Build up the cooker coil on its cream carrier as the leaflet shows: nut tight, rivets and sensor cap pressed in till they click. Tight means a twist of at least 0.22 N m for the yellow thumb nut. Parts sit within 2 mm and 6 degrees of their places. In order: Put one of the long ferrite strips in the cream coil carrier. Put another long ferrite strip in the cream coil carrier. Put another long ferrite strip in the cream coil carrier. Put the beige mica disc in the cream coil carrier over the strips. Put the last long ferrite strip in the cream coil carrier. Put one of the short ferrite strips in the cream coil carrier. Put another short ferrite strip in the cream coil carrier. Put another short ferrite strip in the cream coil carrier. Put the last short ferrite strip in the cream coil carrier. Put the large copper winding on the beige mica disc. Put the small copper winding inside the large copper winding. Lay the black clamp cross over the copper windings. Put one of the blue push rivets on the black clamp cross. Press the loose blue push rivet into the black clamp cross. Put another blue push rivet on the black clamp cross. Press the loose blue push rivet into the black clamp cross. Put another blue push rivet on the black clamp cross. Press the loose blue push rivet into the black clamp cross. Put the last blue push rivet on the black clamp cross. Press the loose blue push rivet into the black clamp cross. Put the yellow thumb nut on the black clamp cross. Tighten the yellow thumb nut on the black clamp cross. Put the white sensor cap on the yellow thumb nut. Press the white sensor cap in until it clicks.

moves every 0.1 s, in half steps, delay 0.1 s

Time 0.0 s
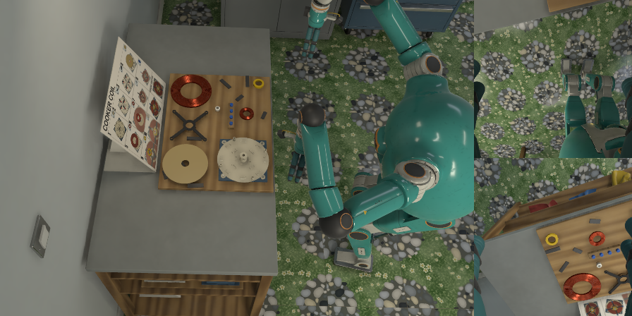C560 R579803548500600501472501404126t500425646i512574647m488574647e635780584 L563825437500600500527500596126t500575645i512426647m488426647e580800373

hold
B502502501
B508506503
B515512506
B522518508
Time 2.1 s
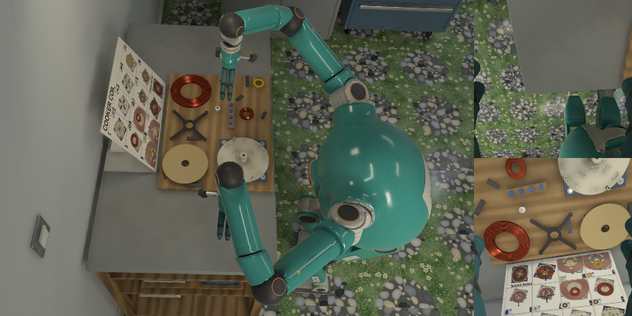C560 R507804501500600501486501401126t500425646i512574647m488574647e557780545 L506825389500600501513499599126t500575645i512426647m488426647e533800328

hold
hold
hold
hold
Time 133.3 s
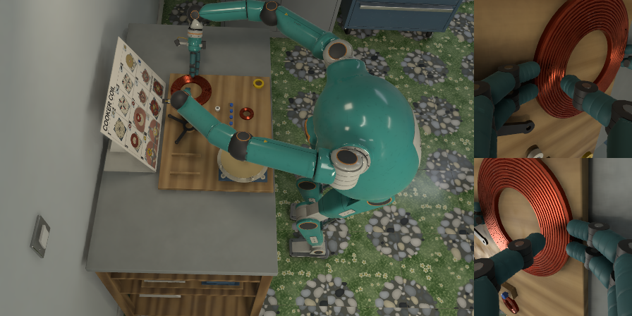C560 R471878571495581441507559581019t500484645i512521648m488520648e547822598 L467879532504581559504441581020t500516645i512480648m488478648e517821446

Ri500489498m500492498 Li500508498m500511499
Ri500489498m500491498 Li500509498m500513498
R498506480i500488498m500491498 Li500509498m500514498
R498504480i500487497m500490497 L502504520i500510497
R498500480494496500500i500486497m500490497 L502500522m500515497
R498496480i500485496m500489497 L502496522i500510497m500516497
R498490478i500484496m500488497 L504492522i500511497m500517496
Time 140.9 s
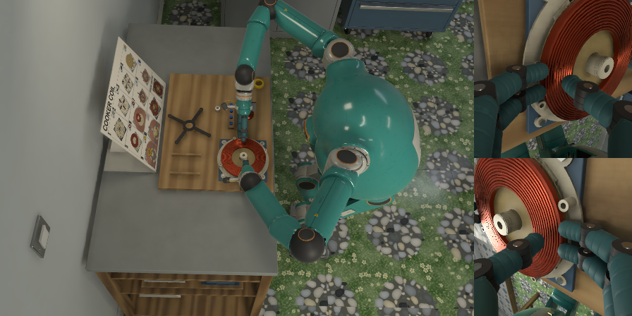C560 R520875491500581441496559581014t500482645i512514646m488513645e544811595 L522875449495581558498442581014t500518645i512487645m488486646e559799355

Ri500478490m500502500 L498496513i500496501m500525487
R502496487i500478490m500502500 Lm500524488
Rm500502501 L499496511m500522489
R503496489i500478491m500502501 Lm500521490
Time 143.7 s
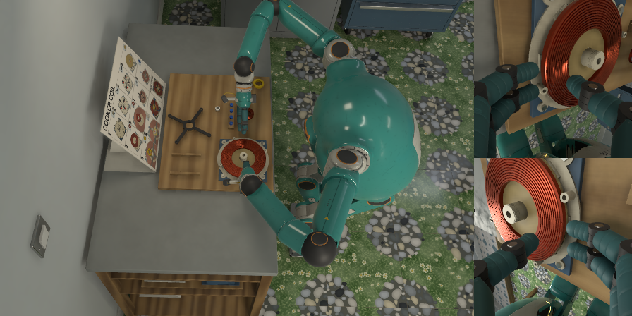C560 R520869496505581442488558580027t500477645i512521646m488522646e548810598 L521868442495582556498443582025t500522645i512479646m488479646e566798352

R503502545526434511500t500489500m500511500e479484473 L448466409466500497500
R506504557525434515500 L443462398466500497500
R508506564524434518500 L441462397465500496500e486486510
R509508568522434519500 L442464400465500496500e479484514
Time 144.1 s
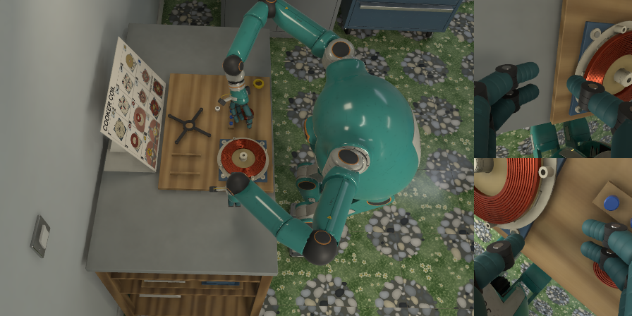C560 R522870506521592467445539573054t500464645i512535646m488535647e543807592 L510861423497594534496466594025t500522645i512479646m488479646e566796353

R511510566519436522500 L446466409466500497500
R510512555516434525500 L457472425464500498500
R509516543512434528500 L468480449466500497500
R505522526508436529500 L482490474479500498500
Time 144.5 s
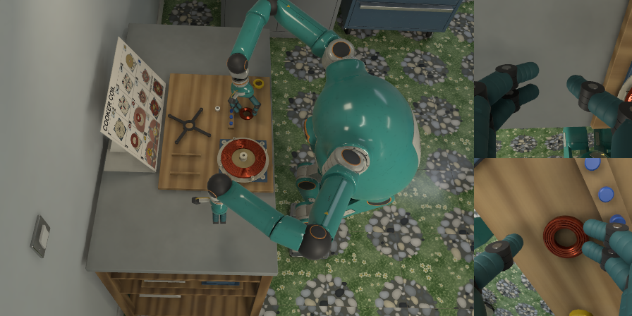C560 R524872521516598491410518541056t500463645i512536646m488536647e545805594 L499854403499600510496490599026t500522645i512479646m488479646e561793356

R505524509505440526500e502496499
R502516499504462515500e496498495 L499500498
hold
hold
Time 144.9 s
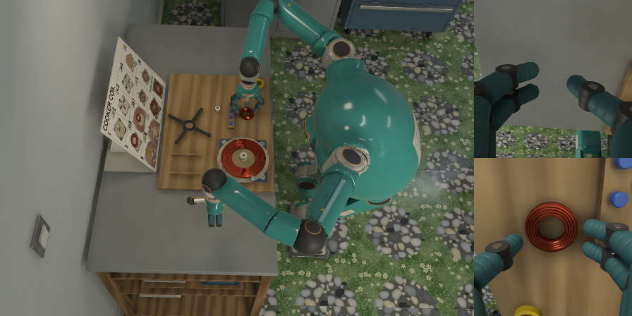C560 R524876525500600500400500501056t500463645i512536646m488536647e546805595 L496853399500600500495500600026t500522645i512479646m488479646e559792358

R500498500
hold
hold
R500504500
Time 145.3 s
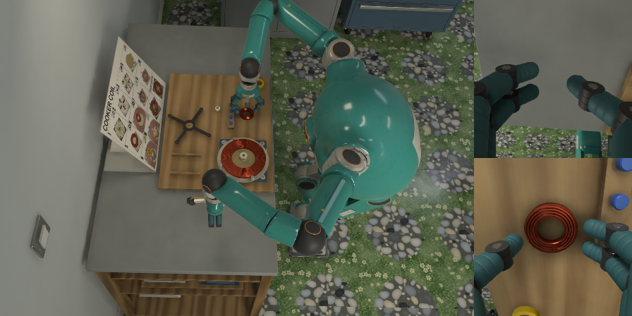C560 R524876524500600500400500501056t500463645i512536646m488536647e546805595 L496853399500600500495500600026t500522645i512479646m488479646e559792358

R502510499
R502516499
R500518500
hold
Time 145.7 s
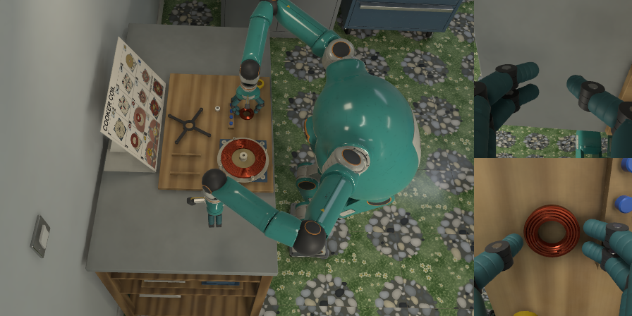C560 R524879524500600500400500501056t500463645i512536646m488536647e546806595 L496853399500600500495500600026t500522645i512479646m488479646e559792358

R500504500
R500500500498500501500
hold
hold
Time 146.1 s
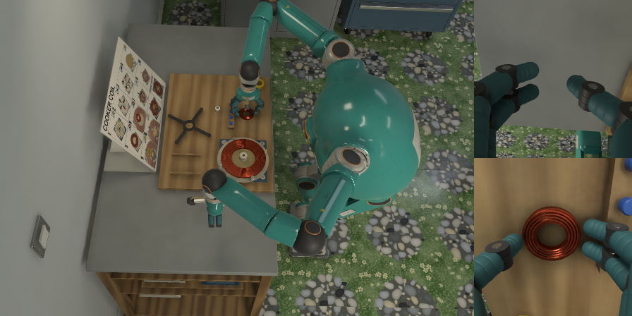C560 R524880524500600499400500501056t500463645i512536646m488536647e546807595 L496853399500600500495500600026t500522645i512479646m488479646e559792358

Rt500504500i500496500m500496500
Rt500505500i500495500m500495500
hold
Rt500505500i500496500m500495500
Rt500505500i500495500m500495500
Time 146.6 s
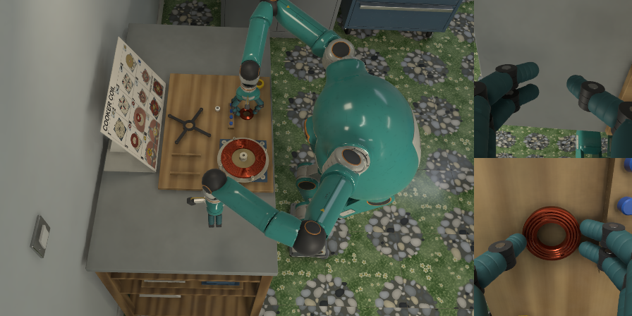C560 R524880524500600499400500501048t500467645i512532646m488532647e546807595 L496853399500600500495500600026t500522645i512479646m488479646e559792358

Rt500505500m500495500
Rt500505500i500496500m500495500
Rt500505500i500496500m500501500
Rt500505500i500496500m500501500
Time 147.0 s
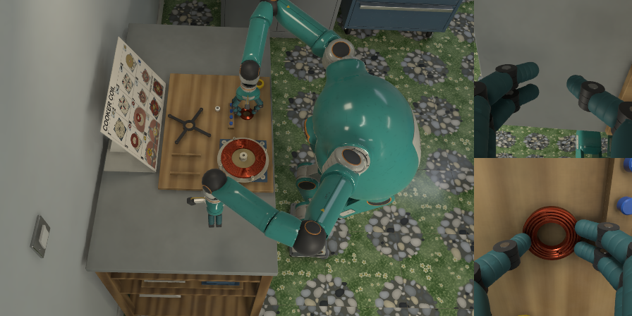C560 R524880524500600499400500501039t500471645i512528646m488528647e546807595 L497853399500600500495500600026t500522645i512479646m488479646e559792358

Rt500501500i500496500
Ri500495500
hold
Ri500499500
Rt500506498i500497499m500496499
Rt500511497i500493498m500492498
Rt500515495i500490497m500489497
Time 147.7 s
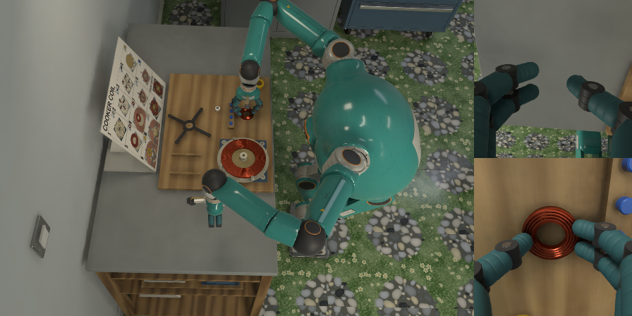C560 R524879524500600499400500501037t500472646i512526647m488527646e546807596 L497853399500600500495500600026t500522645i512479646m488479646e559792358

Rt500515496m500491498
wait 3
R500502500
R500500500
R500498500
hold
R500494500
R500492500
R500488500
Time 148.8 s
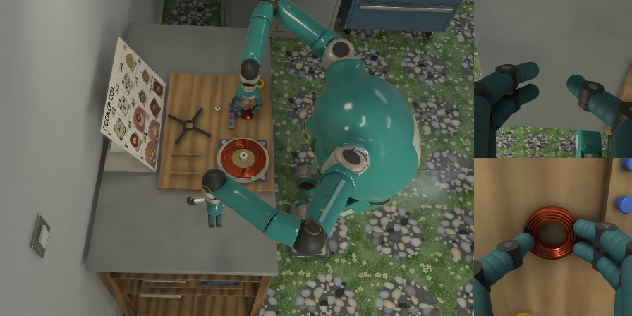C560 R524879524500600499400500501037t500473646i512527647m488527646e546807596 L496853399500600500495500600026t500522645i512479646m488479646e559792358

R499482496
R499464484
R498450465
R494456435
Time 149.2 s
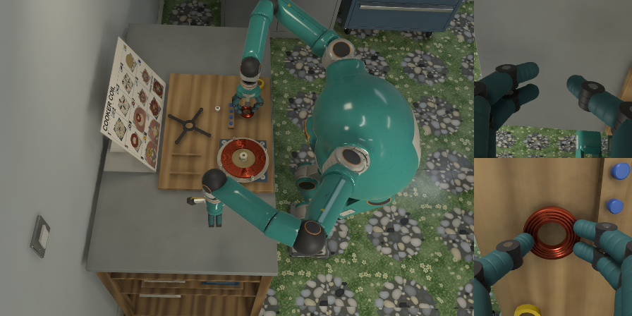C560 R524872522500600499400500501037t500473646i512527647m488527646e545805595 L496853399500600500495500600026t500522645i512479646m488479646e559792358

R491468407502500499500e444478416
R492482394
R493492390
R493498390
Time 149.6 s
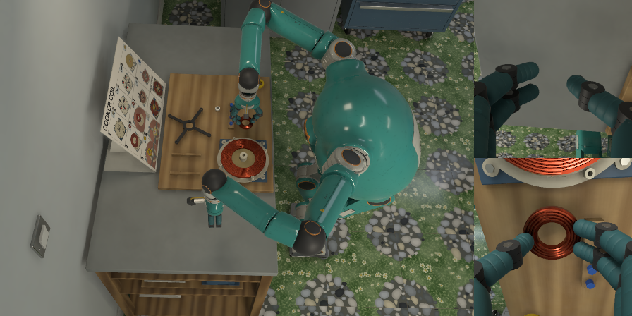C560 R522866501500600500400500501037t500473646i512527647m488527646e535801578 L496853399500600500495500600026t500522645i512479646m488479646e559793358

R491500392
R491500398e478498402
R494502408
R496510437
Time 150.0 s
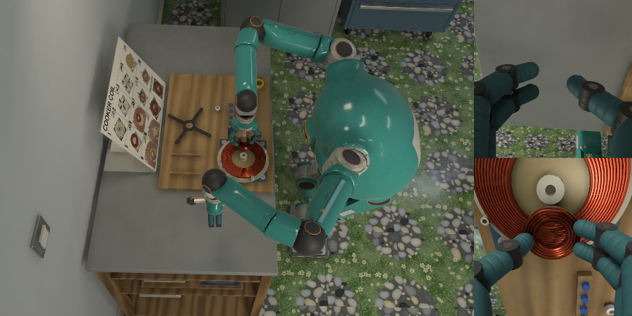C560 R521866478500600500400500501037t500473646i512527647m488527646e527801555 L496853399500600500495500600026t500522645i512479646m488479646e559793358

R498518465
R498514486
hold
hold
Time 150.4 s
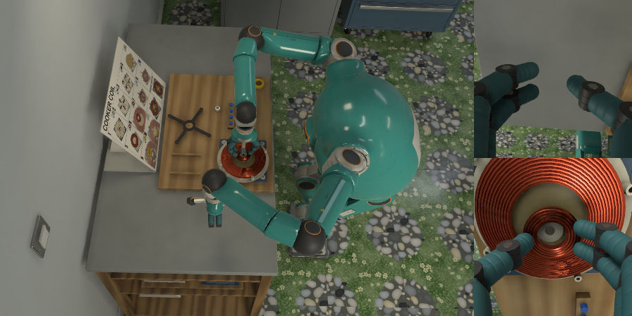C560 R520869471500600500400500501037t500473646i512527647m488527646e526803545 L496853399500600500495500600026t500522645i512479646m488479646e559793358

hold
R502498499
R503498497
R503500495
R501506498
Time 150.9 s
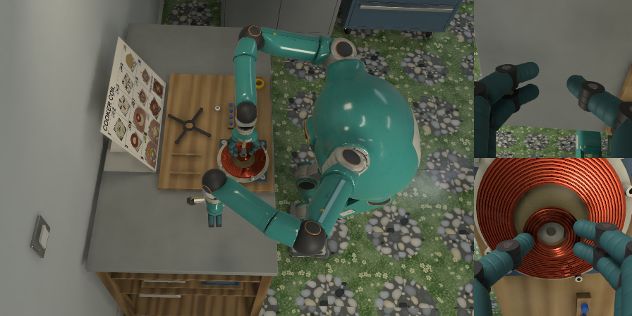C560 R520869470500600500400500501037t500473646i512527647m488527646e526803545 L496853399500600500495500600026t500522645i512479646m488479646e559793358

R502510499
R500510500
R500510500
R500510500
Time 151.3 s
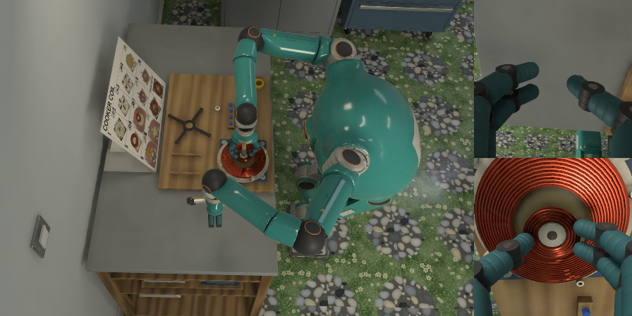C560 R521871470500600500400500501037t500473646i512527647m488527646e526804545 L496853399500600500495500600026t500522645i512479646m488479646e559793358

R500510500
R500512500
R500512500
R500510500
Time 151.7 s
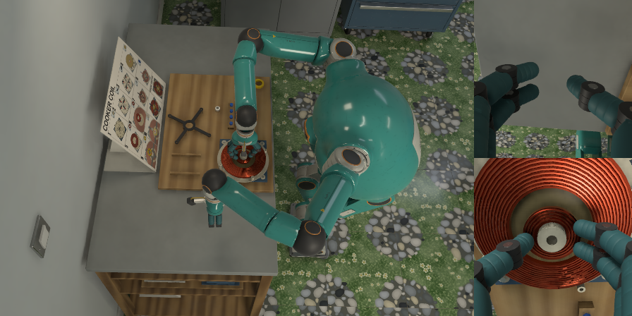C560 R521873470500600500400500501037t500473646i512527647m488527646e525806545 L496853399500600500495500600026t500522645i512479646m488479646e559793358

R500510500
hold
hold
R500500500
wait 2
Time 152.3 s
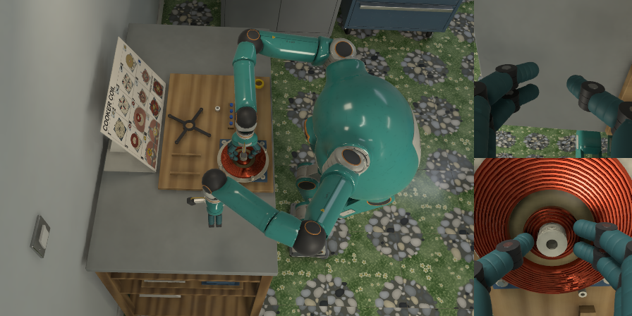C560 R521875470500600500400500501037t500473646i512527647m488527646e525807544 L496853399500600500495500600026t500522645i512479646m488479646e559793358

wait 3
Rt500513496i500490498m500492498
Rt500505498i500496499m500497499
Rt500497500i500503500m500503500
Rt500493500i500506500m500506500
Rt500492500i500507500m500507500
Rt500494500i500505500m500505500
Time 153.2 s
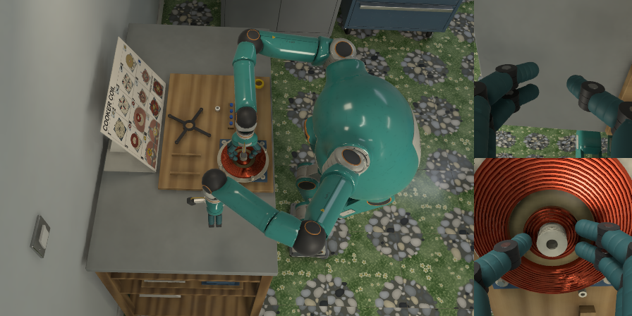C560 R521875470500600500400500501043t500470645i512530647m488530646e525807544 L496853399500600500495500600026t500522645i512479646m488479646e559793358

Rm500502500
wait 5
R501500502
hold
hold
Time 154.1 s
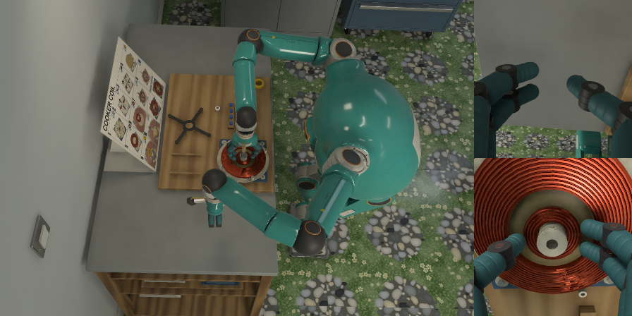C560 R521875470500600500400500501051t500465645i512533646m488533646e525807545 L496853399500600500495500600026t500522645i512479646m488479646e559793358

hold
R500490500
R497476503500498500500
R475468516500494500500
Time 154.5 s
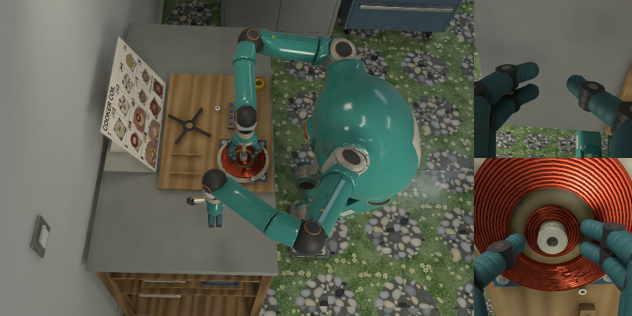C560 R521873470500600500400500501051t500465645i512533646m488533646e525806545 L496853399500600500495500600026t500522645i512479646m488479646e559793358

R449466534500492500500
R423476552500490500500
R406488563500488500500
R397496570500486500500e505504540
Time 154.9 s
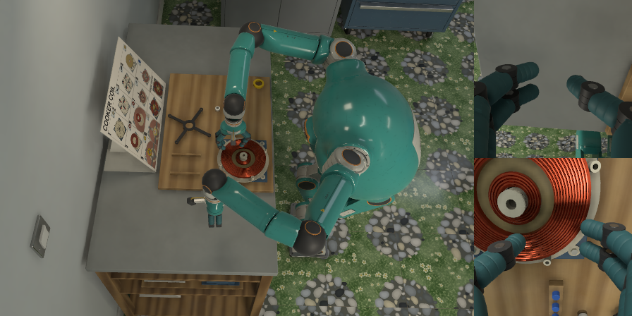C560 R508867479500600500400500494051t500465645i512533646m488533646e526804551 L497853399500600500495500600026t500522645i512479646m488479646e559793358

R395500570501486502500
R395502570501488502500
R397504568501488502500
R401508567501486502500
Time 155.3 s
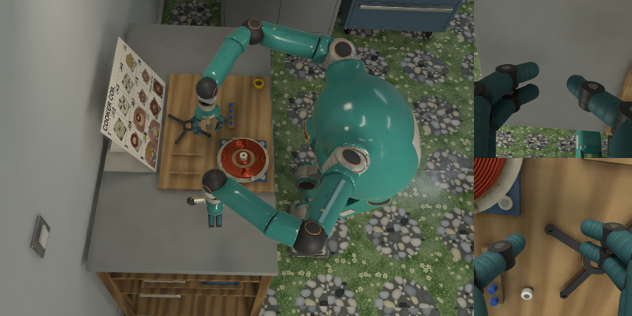C560 R485867495501600500401501485051t500465645i512533646m488533646e527807557 L497853399500600500495500600026t500522645i512479646m488479646e559792358

R413516559501486502500
R440528538501488502500
R468536520501488502500e497514490
R488524508
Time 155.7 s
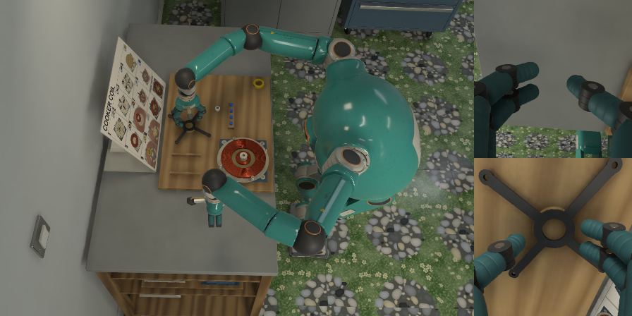C560 R469872506501600500403501475051t500465645i512533646m488533646e526811556 L496853399500600500495500600026t500522645i512479646m488479646e559792358

R496506501
hold
hold
R504508499
R506516500
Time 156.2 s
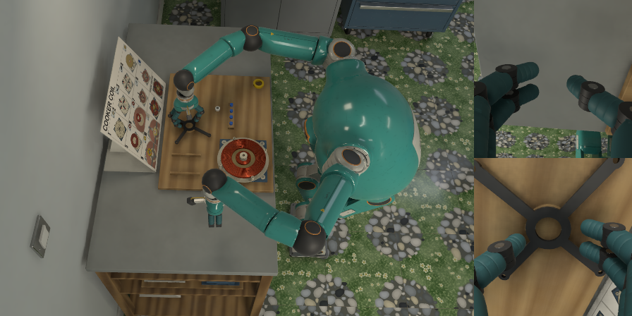C560 R468874507500600500404500473051t500465645i512533646m488533646e526812555 L496853399500600500495500600026t500522645i512479646m488479646e559793358

R504522501
R502522499
R500514500
R500504500
